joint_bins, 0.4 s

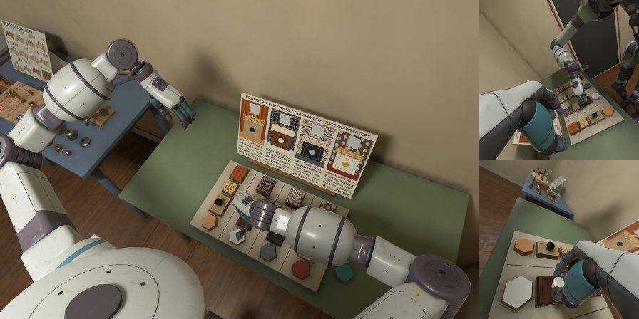R joints 85 34 -98 125 39 -54 43, 472 104 71, 0 1 -100, 50 87 1, 19, tips 22 39 153, 34 78 154, 9 79 154. L joints 100 76 -67 105 123 -85 -55, 563 378 407, 0 0 -100, -6 100 0, 46, tips 21 -24 153, 33 -91 155, 9 -91 154. Torso joints 520. Base. Camera 160 -197 1143, 41 35 -84, 49 -86 -13

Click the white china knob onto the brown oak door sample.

127 128 128 128 127 128 128 8 128 128 128 128 128 128 128 128 128 128 128 128 128 128 128 128 100 128 128 128 128 128 128 128 128 128 128 128 128 128
